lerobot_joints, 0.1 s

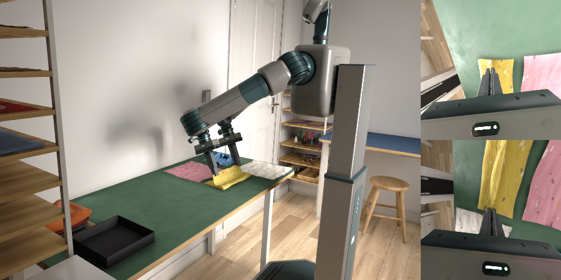R joints 74 11 -114 86 -80 68 -20, 447 3 842, -41 1 -91, 91 2 -41, 3. L joints 52 37 -80 96 79 -93 -32, 450 208 842, -41 0 -91, 91 1 -41, 3. Torso joints 857. Base. Camera -464 1469 1396, 58 -78 -24, -80 -61 2
{"right_j1.pos": 74.0, "right_j2.pos": 10.8, "right_j3.pos": -113.8, "right_j4.pos": 85.8, "right_j5.pos": -79.8, "right_j6.pos": 67.7, "right_j7.pos": -19.7, "right_grip.pos": 2, "left_j1.pos": 52.2, "left_j2.pos": 37.4, "left_j3.pos": -80.0, "left_j4.pos": 96.3, "left_j5.pos": 79.2, "left_j6.pos": -92.9, "left_j7.pos": -31.6, "left_grip.pos": 2, "t1.pos": 856.7, "forward.pos": 0.0, "left.pos": 0.0, "turn_left.pos": 0.0}

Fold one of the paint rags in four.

{"right_j1.pos": 71.0, "right_j2.pos": 8.6, "right_j3.pos": -112.8, "right_j4.pos": 75.4, "right_j5.pos": -76.5, "right_j6.pos": 70.4, "right_j7.pos": -28.2, "right_grip.pos": 3, "left_j1.pos": 52.3, "left_j2.pos": 33.6, "left_j3.pos": -80.4, "left_j4.pos": 86.5, "left_j5.pos": 80.1, "left_j6.pos": -93.0, "left_j7.pos": -37.5, "left_grip.pos": 3, "t1.pos": 856.7, "forward.pos": 0.0, "left.pos": 0.2, "turn_left.pos": 0.0}
